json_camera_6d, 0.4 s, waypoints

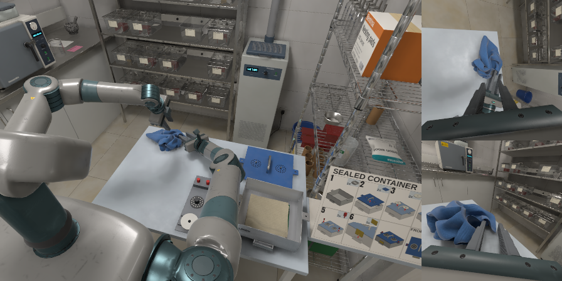R -151 -26 1347, -55 -27 79, 82 -38 43, 35. L -200 -78 1136, 11 35 93, 24 -92 32, 35. Base. Camera 912, 2 -74 -68
{"right": {"position": [-0.151, -0.026, 1.347], "rotation": [-0.181, -0.885, -0.428, 0.818, -0.377, 0.434], "gripper": 0.035}, "left": {"position": [-0.200, -0.078, 1.136], "rotation": [-0.966, -0.185, 0.182, 0.236, -0.919, 0.317], "gripper": 0.035}, "base": [0.000, 0.000, 0.000]}

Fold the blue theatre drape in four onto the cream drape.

{"right": {"position": [-0.154, -0.027, 1.349], "rotation": [-0.181, -0.885, -0.428, 0.819, -0.377, 0.433], "gripper": 0.035}, "left": {"position": [-0.200, -0.078, 1.136], "rotation": [-0.966, -0.186, 0.181, 0.236, -0.919, 0.317], "gripper": 0.035}, "base": [0.000, 0.000, 0.000]}
